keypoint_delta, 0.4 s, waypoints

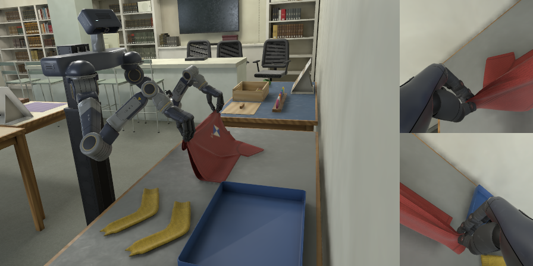R -69 419 1183, 12 99 -4, 94 -13 -32, 0, tips 14 37 125, 22 50 126, 4 51 126, -12 47 122, -27 49 110. L 67 420 1580, 12 99 -4, -94 13 32, 1, tips 16 -35 125, 21 -52 126, 6 -51 126, -13 -48 122, -28 -49 109. Base. Camera 599, -2 32 95, 100 5 0

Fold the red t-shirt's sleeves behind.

R490450503509500497509498497t505536482i496480490m501489494r500500500l500500500 L491451502513499498504499501t503462482i498521491m499510495r500501500l500500500 B500500500
